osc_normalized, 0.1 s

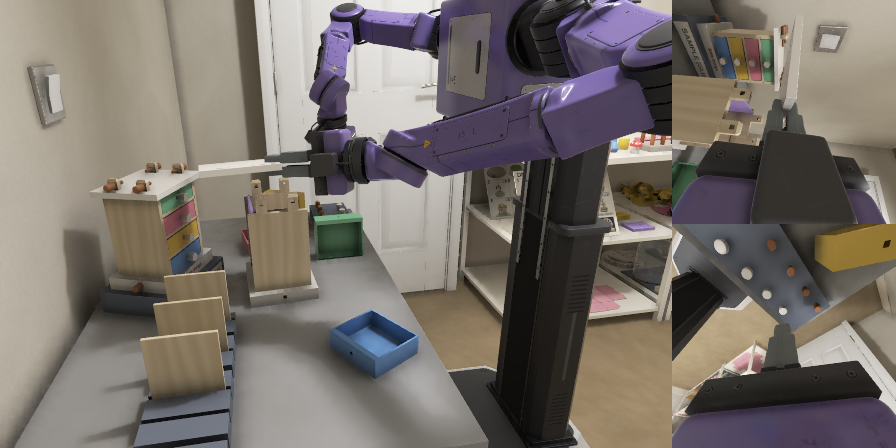R 365 -178 118, -8 -15 -98, 88 -48 0, 0. L 516 193 247, 89 -44 -9, 2 -16 99, 9. Base. Camera 520 936 428, -12 -92 -36, -99 14 -3

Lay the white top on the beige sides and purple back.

[0.000, 0.000, 0.000, 0.000, 0.000, 0.000, 1.00, -0.067, -0.048, -0.064, -0.037, -0.007, -0.008, 1.00, 0.000, 0.000, 0.000]
